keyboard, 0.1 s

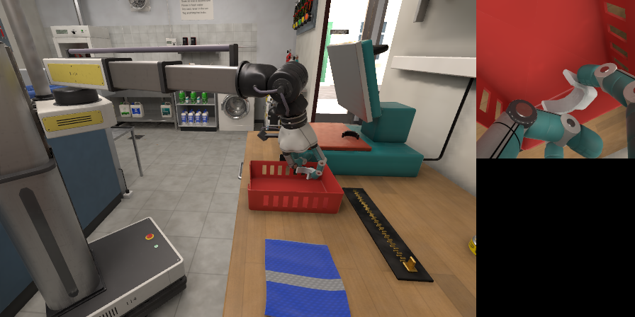R 169 291 539, 26 95 15, 81 -30 50, 45, tips 0 29 102, 28 14 148, -28 14 148. Camera 1247, 0 42 91, 100 1 0

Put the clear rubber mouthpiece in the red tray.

> f10 x15
